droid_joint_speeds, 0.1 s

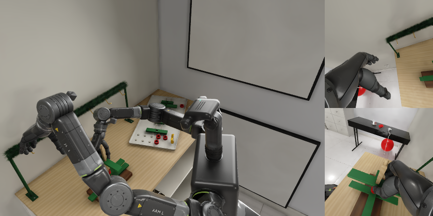R joints 96 23 -71 67 116 -80 -15, 536 -23 188, -38 17 -91, 39 92 1, 14, tips 15 27 124, 15 66 125, 7 45 62, -10 43 56, -22 42 51. L joints 125 15 -47 43 52 -110 18, 595 203 478, 0 0 -100, -100 0 0, 96, tips 15 12 123, 21 -106 124, 4 -106 125, -13 -107 122, -28 -104 102. Torso joints 215. Base. Camera 90 654 1031, 18 -79 -58, -98 -21 -2

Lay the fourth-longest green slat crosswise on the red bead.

[-0.22, 0.06, -0.10, 0.09, -0.07, 0.21, -0.13, 1.00, 0.000, 0.000, 0.000, 0.000, 0.000, 0.000, 0.000, 0.000, 0.000, 0.000, 0.000, 0.000, 0.000, 0.000, 0.000, 0.05, -0.02, 0.00, -0.06, 0.00, 0.00, -0.02, 0.00, 0.000, 0.000, 0.000, 0.000, 0.000, 0.000, 0.000, 0.000, 0.000, 0.000, 0.000, 0.000, 0.000, 0.000, 0.000, -0.011, 0.000, 0.000, 0.00]
